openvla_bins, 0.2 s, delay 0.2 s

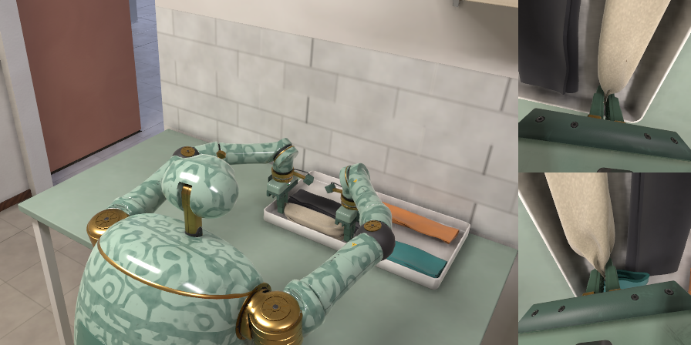R 267 191 1578, 1 84 54, 57 -45 68, 5. L 74 115 1697, 1 83 55, -57 46 -68, 5. Base. Camera 972, 2 -87 -50

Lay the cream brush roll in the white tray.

128 129 129 128 128 128 47 128 128 128 128 127 128 47 128 128 128
